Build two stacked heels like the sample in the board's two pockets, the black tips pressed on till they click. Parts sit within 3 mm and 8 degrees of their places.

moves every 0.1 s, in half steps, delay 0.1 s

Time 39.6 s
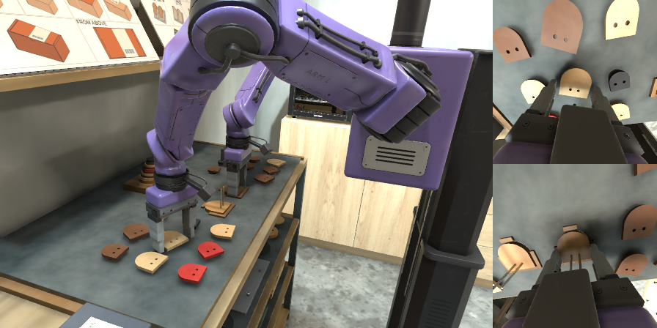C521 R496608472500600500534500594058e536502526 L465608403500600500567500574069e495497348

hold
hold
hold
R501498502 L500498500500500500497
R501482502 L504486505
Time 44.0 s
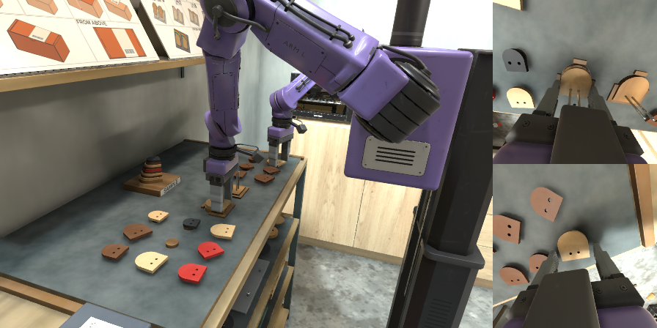C521 R532607529501600500561500579069e593506564 L488607445500600500533500594055e494488390

R500502500
hold
R500500500500500500484 L502500499500500500511
hold
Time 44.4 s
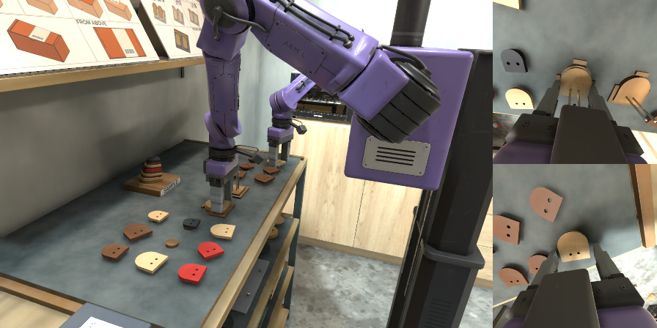C521 R532608529500600500561500579063e593506564 L488607445500600500533500594055e494488391

hold
L500500500
R500498500500500500497e507508502 L499496498
R499482496 L496482498500502500500
R493466488500498500500 L488464494500504500500
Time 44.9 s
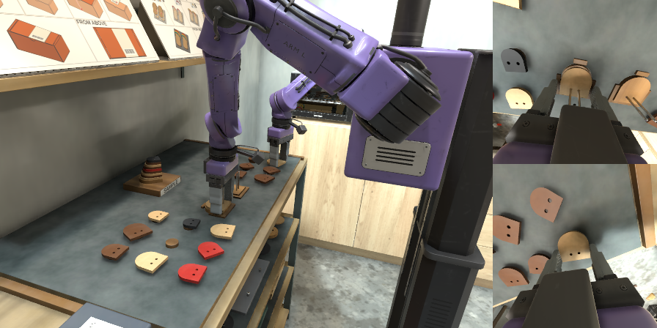C521 R532608529501600500561500579055e593507564 L488607445500600500533500594066e494488391

R478450466500494500500 L462450485500510500500
R461442439500490500500 L430442472500516500500e493496428
R444442412500486500500 L400444460500524500500e486512416
R431448394500484500500 L380450448500530500500
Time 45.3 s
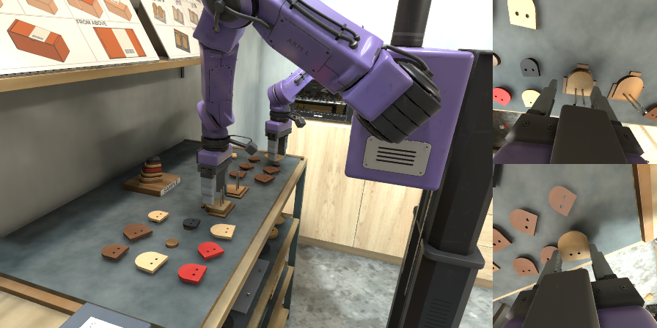C521 R529600524500600500558500581055e591503562 L481600443500600500538500592066e494486385

R425454383500482500500e376450443 L374464435500536500500
R423460377498480501500 L376476423500538500500
R423462374498478501500 L384494409500540500500
R423464374498478501500e390474422 L394510398498538501500e491548425
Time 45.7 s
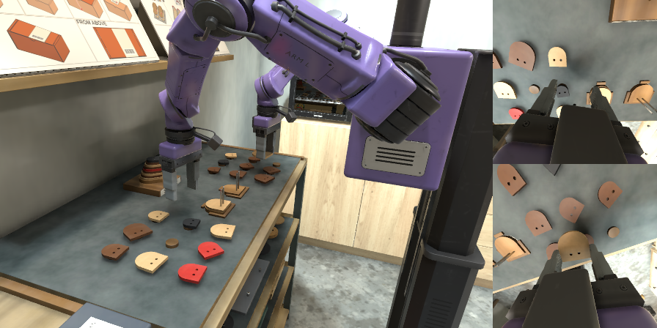C521 R517593506501600501550499587055e572493554 L462594433500600501555499583066e492491371

R422464373497478500500e397484419 L411524394498534501500e493548428
R423466374497480500500e406492417 L428530399498528501500
R427472382497482500500e416498419 L449530415500520500500
R435480395498486501500e428504424 L467524437500514500500
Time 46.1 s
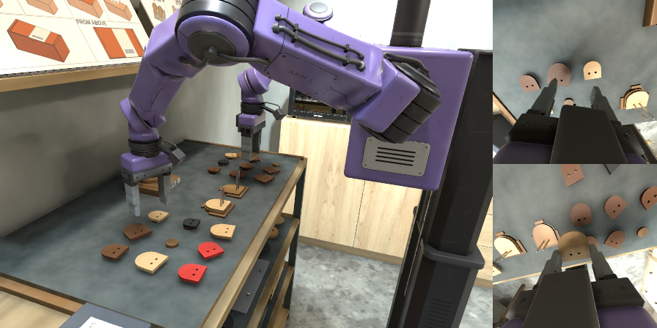C521 R505587487501600501540499592055e555490542 L448597417501600500569499572066e490498360

R449492418498490501500 L481516461
R462502441498492501500 L492508481498504501500
R475506466
hold
